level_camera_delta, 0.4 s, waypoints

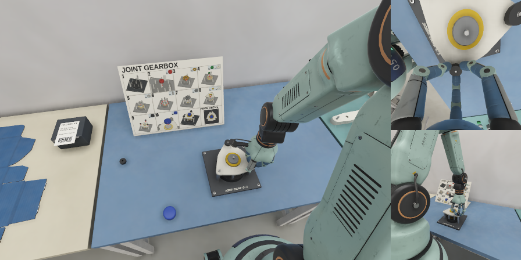R 205 604 303, -1 100 0, 61 1 79, 20, tips 0 -18 146, 16 8 147, -15 10 146. Base. Camera 700, 0 80 60, 100 0 0

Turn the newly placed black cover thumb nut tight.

R500499500500588500485t500514494i478494489m515487490 B500500500
